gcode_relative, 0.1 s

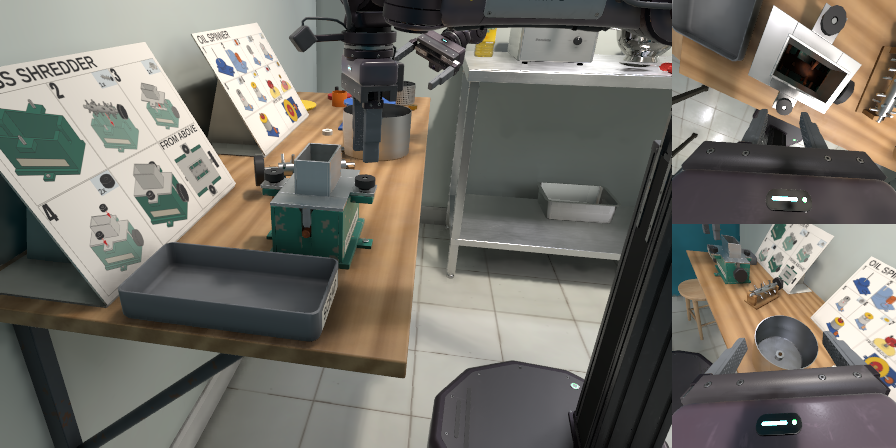R 398 -308 182, 54 74 -41, 84 -42 35, 110. L 388 226 154, 0 0 -100, 47 -88 0, 46. Base. Camera 247 871 351, 25 -87 -43, -96 -28 1

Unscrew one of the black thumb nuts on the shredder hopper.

T2 G91 G1 X0.0 Y0.7 Z-5.6 A0.1 B-0.1 C-7.0 S45.8
